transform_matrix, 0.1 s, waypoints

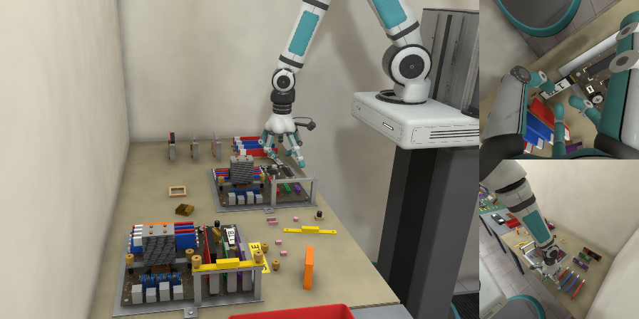R 396 -101 829, 0 0 -100, 100 2 0, 32, tips 0 -24 133, 112 -37 129, 14 20 133, -14 19 133, -112 -37 130. Base. Camera 760 1122 1332, -17 -91 -38, -98 18 1
matrix: -0.017 1.000 -0.001 0.396 1.000 0.017 -0.003 -0.101 -0.003 -0.001 -1.000 0.829; gripper: 0.032; thumb: 0.000 -0.024 0.133; index: 0.112 -0.037 0.129; middle: 0.014 0.020 0.133; ring: -0.014 0.019 0.133; little: -0.112 -0.037 0.130
base: 0.000 0.000 0.000

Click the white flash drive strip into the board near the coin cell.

matrix: -0.017 1.000 0.000 0.398 1.000 0.017 -0.003 -0.104 -0.003 0.000 -1.000 0.819; index: 0.113 -0.037 0.129; middle: 0.014 0.019 0.133; ring: -0.014 0.020 0.133
